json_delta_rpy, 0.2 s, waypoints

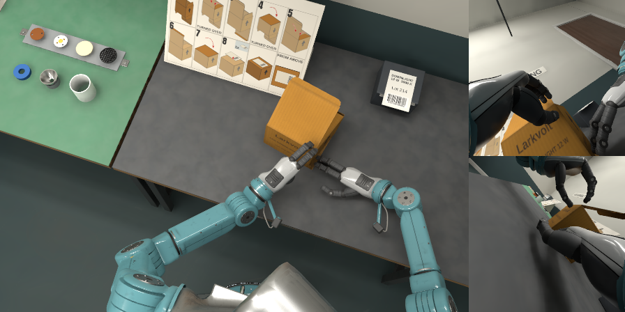R 534 -71 800, 23 37 -90, 23 88 41, 26, tips 71 86 73, 24 125 114, 4 130 119. L 521 33 950, 81 -45 -38, -33 18 -93, 30, tips 15 -24 124, 21 -69 125, 4 -70 125. Base. Camera 90 83 2102, 30 11 -95, 32 -95 0

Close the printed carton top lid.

{"right": {"position": {"x": -15.9, "y": 9.4, "z": -2.0}, "rotation": {"roll": -0.1, "pitch": -1.8, "yaw": -13.8}, "grip": 0.25, "thumb": {"thumb_x": -11.9, "thumb_y": 2.1, "thumb_z": 1.0}, "index": {"index_x": 0.1, "index_y": 0.0, "index_z": 0.0}, "middle": {"middle_x": 0.1, "middle_y": -0.7, "middle_z": -0.1}}, "left": {"position": {"x": -1.0, "y": 0.0, "z": -0.6}, "rotation": {"roll": 0.0, "pitch": 0.0, "yaw": 0.5}, "grip": 0.30, "thumb": {"thumb_x": -0.1, "thumb_y": -0.2, "thumb_z": 0.0}, "index": {"index_x": 0.0, "index_y": -0.2, "index_z": 0.0}, "middle": {"middle_x": 0.0, "middle_y": -0.1, "middle_z": 0.0}}, "base": {"forward": 0.5, "left": 0.1, "turn_left": 0.0}}
